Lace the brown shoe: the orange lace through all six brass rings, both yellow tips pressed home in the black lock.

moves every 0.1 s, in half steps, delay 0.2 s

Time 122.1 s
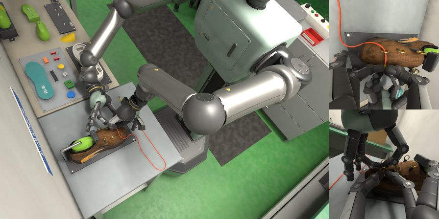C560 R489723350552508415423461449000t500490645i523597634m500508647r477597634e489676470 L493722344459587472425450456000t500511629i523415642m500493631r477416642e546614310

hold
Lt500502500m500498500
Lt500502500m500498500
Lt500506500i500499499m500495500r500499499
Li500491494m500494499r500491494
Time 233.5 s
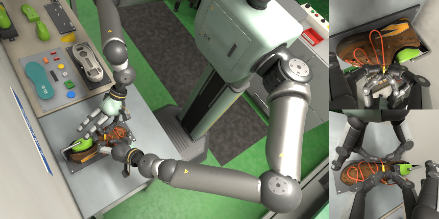C560 R484707335479580444425450457000t500490644i523593636m500508647r477593636e473647446 L487712325437557552422454457014t500517629i523398629m500485631r477397629e597628271

R479472530502494480500 L520452497518506502500e525488494
R474470534503492478500 L521452499518504502500
R478470535499492479500 L518456502516504503500
R478468535494492481500 L514456504516504503500
R481470538490492484500 L506460513516504503500
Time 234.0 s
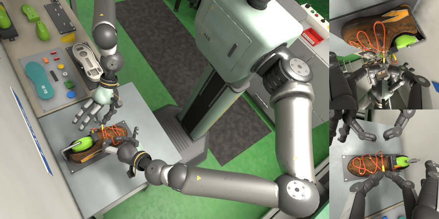C560 R479700342495583445421463451000t500490644i523593636m500508647r477593636e472642456 L493699324438548562422459453014t500517629i523398629m500485631r477397629e605625268

R484470539486494490500 L494466525514504504500
R486470539484496491500 L482472535512504504500
R484470539484496489500 L478474541511504502500
R485472537484494489500 L478476541513502502500
R486474532481492487500 L477476539513502502500
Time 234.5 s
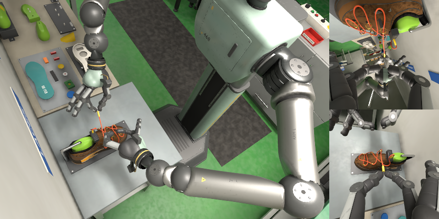C560 R475692352508577436419468451000t500490644i523593636m500508647r477593636e474642474 L491690330439537570421463451014t500517629i523398629m500485631r477397629e604627269

R493480523473490482500 L477478539511504502500
R499486509462488475500e525522549 L477476539512502504500e466510507
R502492499452486472500e524534534 L477480539511502502500
R504498492449486469500e522548516 L477486537511502502500
R504500492454488469500 L477494533509502501500
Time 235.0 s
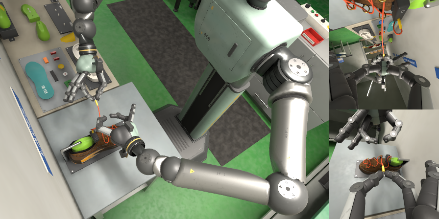C560 R473686357526554420418469452000t500490644i523593636m500508647r477593636e480646487 L485684340440528575421467449014t500517629i523398629m500485631r477397629e597630271

R504500492465490478500 L480504528
R504500494479494488500 L483508525
L485510524
L487508519
L491504511
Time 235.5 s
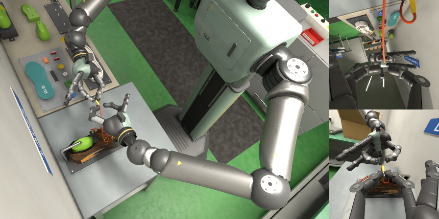C560 R473686355542520411416471454000t500490644i523593636m500508647r477593636e483655487 L478684349441524577420470448014t500517629i523398629m500485631r477397629e589633274

L496502508
hold
hold
hold
hold
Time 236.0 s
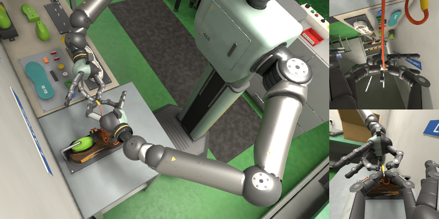C560 R473686355542520411416471454000t500490644i523593636m500508647r477593636e483655487 L476686351441524577420469448014t500517629i523398629m500485631r477397629e587634275

hold
hold
hold
R504498499 L504498499
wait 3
L503502501t500497500m500504500
L501504502t500495500m500506500
hold
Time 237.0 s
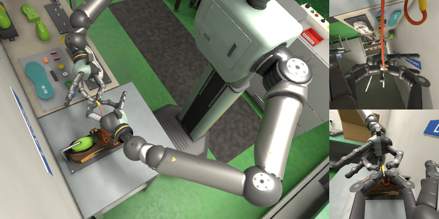C560 R474685355542520411416471454000t500490644i523593636m500508647r477593636e483655487 L476686351441524577420469448013t500517629i523398629m500485631r477397629e587635275

Lt500496500m500506499
Lt500496500m500506500
Lt500501500m500501500
Lt500500499i500501501m500503498r500501501
Lt500499497i500504504m500504496r500505504
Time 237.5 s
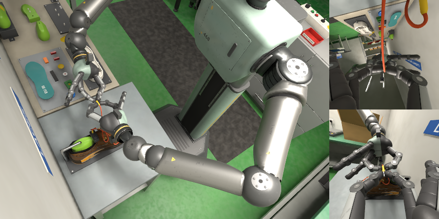C560 R474686355542520411416471454000t500490644i523593636m500508647r477593636e483655487 L476686351441524577420469448003t500512630i523398629m500492632r477397629e587635275

R504498499 Lt500496498i500506505m500506497r500507506
Li500507506m500505498r500507506
Lt500497499i500506505r500506505
Li500506504r500505504
Li500503502r500503502
